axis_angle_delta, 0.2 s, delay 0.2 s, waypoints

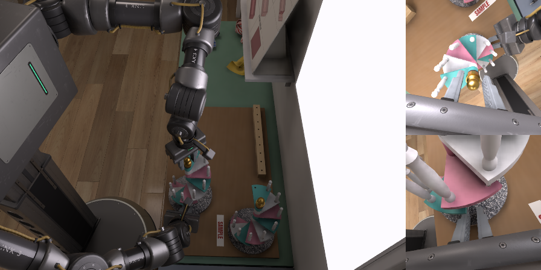R 459 84 34, -9 70 -71, 99 14 0, 14. L 449 150 256, 0 0 -100, -58 -81 0, 35. Base. Camera 651 -323 1140, -17 54 -82, 96 29 -1

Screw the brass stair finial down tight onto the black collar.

right position: -0.1 0.0 -0.7; rotation: -0.99 -0.04 -0.12 0.7
left position: 0.1 0.0 0.0; rotation: 0.00 0.00 1.00 4.0; gripper: 0.0
base: -0.1 0.0 0.0
